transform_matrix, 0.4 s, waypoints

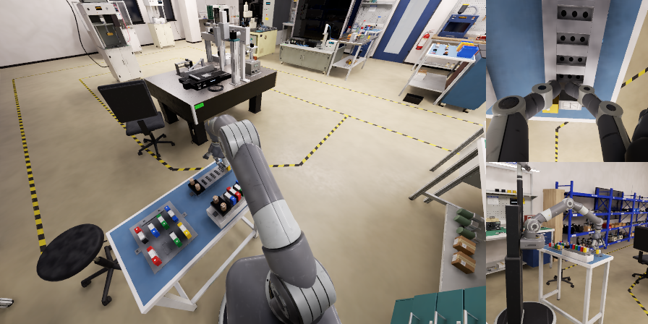R 722 184 70, 0 -1 -100, 78 63 0, 4, tips 0 -21 176, 30 125 157, 0 7 178, -30 125 157. Base. Camera 20 145 808, 69 -10 -72, -14 -99 0
matrix: -0.626 0.780 0.000 0.722 0.780 0.626 -0.007 0.184 -0.005 -0.004 -1.000 0.070; gripper: 0.004; thumb: 0.000 -0.021 0.176; index: 0.030 0.125 0.157; middle: 0.000 0.007 0.178; ring: -0.030 0.125 0.157
base: 0.000 0.000 0.000

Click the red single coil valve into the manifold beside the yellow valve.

matrix: -0.626 0.780 0.000 0.717 0.780 0.626 -0.007 0.189 -0.005 -0.004 -1.000 0.089; gripper: 0.041; thumb: 0.000 -0.037 0.176; index: 0.030 0.124 0.156; middle: 0.000 0.035 0.178
